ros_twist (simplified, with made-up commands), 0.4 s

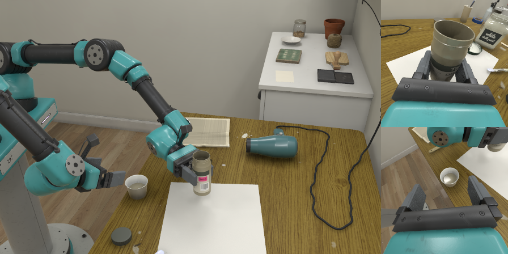R 557 -328 139, 50 74 -45, 83 -56 0, 92. L 815 -288 108, 72 -69 -12, -69 -72 -1, 51. Camera 879 -1127 758, -9 86 -51, 100 9 -3

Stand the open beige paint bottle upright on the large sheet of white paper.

right_twist: {linear: {x: 0.000, y: 0.000, z: 0.000}, angular: {x: 0.00, y: 0.00, z: 0.00}}
right_gripper: {position: 0.092}
left_twist: {linear: {x: 0.006, y: -0.001, z: -0.091}, angular: {x: -0.01, y: 0.01, z: 0.00}}
left_gripper: {position: 0.044}
